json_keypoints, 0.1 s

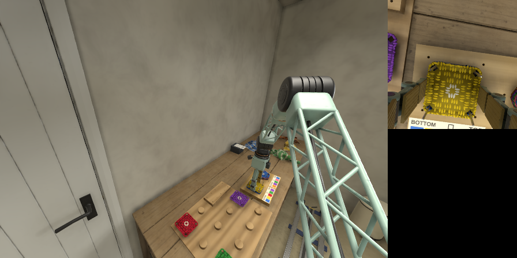R 839 -251 61, 0 0 -100, 73 -68 0, 98. Base. Camera 73 210 776, 94 0 -34, 0 -100 0
{"arm": {"points": [838.7, -251.6, 180.9, 795.5, -210.8, 61.0, 881.6, -291.6, 60.7]}, "base": [0.0, 0.0, 0.000]}

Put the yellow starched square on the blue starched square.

{"arm": {"points": [838.3, -251.4, 172.4, 797.7, -212.7, 52.4, 879.7, -289.7, 52.5]}}
